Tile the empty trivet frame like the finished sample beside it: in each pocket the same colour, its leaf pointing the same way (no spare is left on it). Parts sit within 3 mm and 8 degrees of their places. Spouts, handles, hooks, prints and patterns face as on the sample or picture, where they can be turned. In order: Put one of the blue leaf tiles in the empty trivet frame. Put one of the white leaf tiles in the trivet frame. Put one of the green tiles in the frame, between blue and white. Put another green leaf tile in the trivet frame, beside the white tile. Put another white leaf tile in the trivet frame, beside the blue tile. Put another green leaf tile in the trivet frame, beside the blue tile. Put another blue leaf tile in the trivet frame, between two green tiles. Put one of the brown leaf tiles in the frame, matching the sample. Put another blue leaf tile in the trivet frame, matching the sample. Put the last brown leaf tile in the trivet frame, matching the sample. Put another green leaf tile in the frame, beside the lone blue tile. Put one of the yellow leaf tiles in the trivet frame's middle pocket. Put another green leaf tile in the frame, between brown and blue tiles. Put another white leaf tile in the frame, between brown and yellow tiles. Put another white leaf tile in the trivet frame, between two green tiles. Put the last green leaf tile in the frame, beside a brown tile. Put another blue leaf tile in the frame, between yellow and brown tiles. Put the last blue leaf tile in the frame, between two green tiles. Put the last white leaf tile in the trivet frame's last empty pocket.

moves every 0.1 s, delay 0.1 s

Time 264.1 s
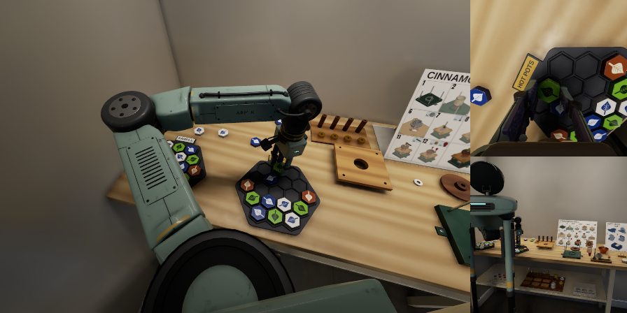C552 R537625338500600500529500404039e448566324 E490552

R500505500
hold
R500501500500500500511
hold
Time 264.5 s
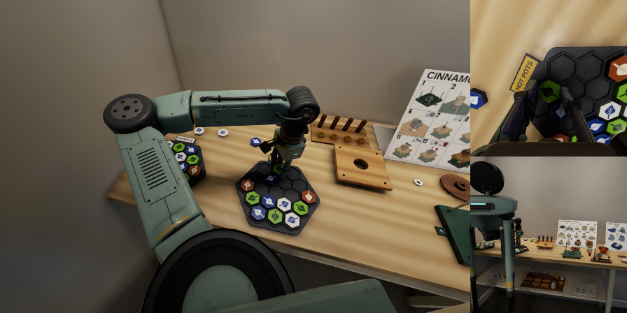C552 R537627338500600500529500404039e448567324 E490552

hold
hold
R500499501
R499494502
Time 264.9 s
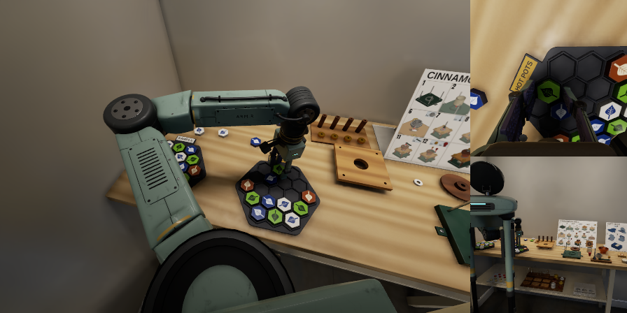C552 R537627338500600500529500404051e448567324 E490552

R498488506
R495484516
R492483526500499500500
R489486538500498500500e498493498
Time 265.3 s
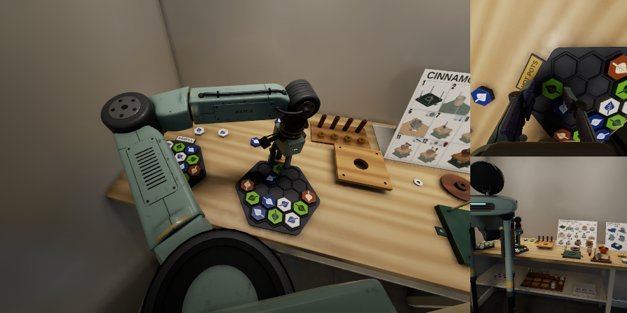C552 R536622342500600500529500404051e447565324 E490552

R487490546500498500500
R485495551500497500500
R485499552500497500500e506502504
R485501551501497500500e508501505
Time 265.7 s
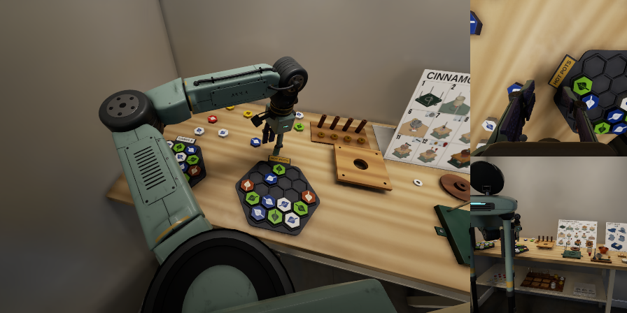C552 R531619361500600499533499405051e449565324 E490552

R485500553e511501507
R485500552501497500500e513502508
R485500552501497500500e517500510
R485500552501497500500
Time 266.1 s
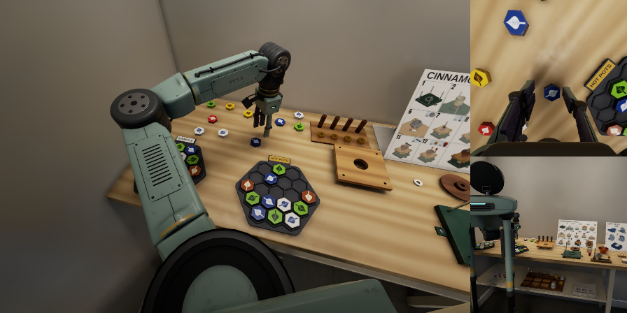C552 R524619383500600499536499407051e454565328 E490552

R485500552501497500500
R485502552501497501500
R486504550501497501500e531503513
R489507542e529501510
